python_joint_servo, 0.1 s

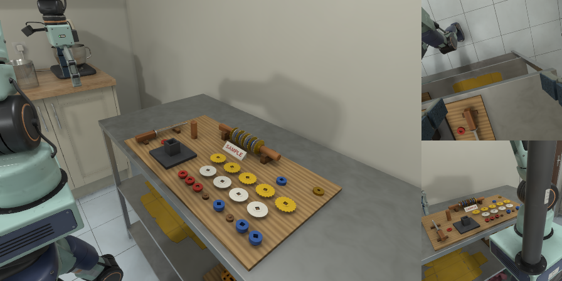R joints -71 15 -8 99 2 67 62, 229 413 261, 0 0 -100, 0 100 0, 138. Torso joints 394. Base. Camera 92 -548 510, 54 68 -50, 79 -62 1
arm.servo_j([-1.243, 0.255, -0.145, 1.726, 0.040, 1.163, 1.087])
arm.gripper.move(0.138)
torso.move(0.394)
base.move(0.000, 0.000, 0.000)

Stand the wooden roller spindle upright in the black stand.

arm.servo_j([-1.240, 0.250, -0.146, 1.732, 0.039, 1.162, 1.082])
